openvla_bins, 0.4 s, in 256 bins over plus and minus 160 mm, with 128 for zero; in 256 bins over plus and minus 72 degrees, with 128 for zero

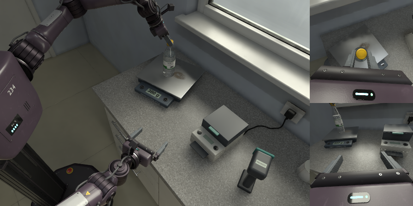R -10 137 860, 53 -43 73, 84 41 -36, 109. L 71 -303 1066, 50 47 72, 21 75 -63, 31. Camera 892, -1 -64 -77

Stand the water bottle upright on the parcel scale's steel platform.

128 128 128 128 128 128 253 128 128 128 128 128 128 127
